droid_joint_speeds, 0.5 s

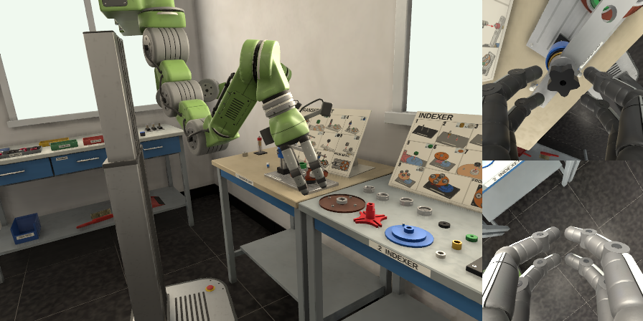R joints 70 25 19 86 134 146 169, 316 -696 239, 29 -22 -93, -36 -93 10, 4, tips 18 -10 147, 18 10 147, -18 10 147, -18 -10 147. L joints -17 -1 84 20 49 -134 115, 529 63 190, -3 2 -100, -66 -75 0, 47, tips 19 31 147, 18 -31 147, -18 -31 146, -18 31 146. Torso joints 768. Base. Camera 63 -1243 455, 20 94 -26, 97 -23 -8

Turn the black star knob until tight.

[0.00, 0.00, 0.00, 0.00, 0.00, 0.00, 0.00, 0.97, 0.000, 0.000, 0.000, 0.000, 0.000, 0.000, 0.000, 0.000, 0.000, 0.000, 0.000, 0.000, 0.01, 0.00, -0.01, 0.03, 0.02, -0.01, 0.11, 0.74, 0.000, -0.017, 0.000, 0.000, 0.018, 0.000, 0.000, 0.015, 0.002, 0.000, -0.017, 0.002, 0.000, 0.000, 0.000, 0.000]
